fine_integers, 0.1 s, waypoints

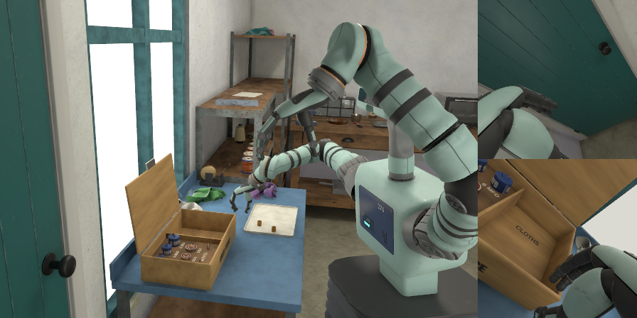R 388 -467 132, 0 1 -100, 85 -53 0, 32, tips 13 17 104, 18 62 105, 3 61 105. L 465 289 568, 0 0 -100, -100 0 0, 81, tips 13 10 103, 18 -89 104, 3 -90 105. Base. Camera 684 955 758, -19 -94 -28, -98 19 3
38764,-46655,13155,-27397,-15273,-82,3151,1254,1726,10418,1769,6167,10532,323,6107,10543,46529,28931,56827,22205,-22191,16,8060,1270,1032,10331,1783,-8903,10426,347,-8952,10525,0,0,0

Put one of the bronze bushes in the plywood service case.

32985,-52961,11635,-28080,-13954,93,3140,1264,1699,10420,1762,6082,10527,326,6115,10540,46540,28984,56818,22217,-22194,15,8060,1270,1032,10331,1783,-8903,10426,347,-8952,10525,-39,51,2
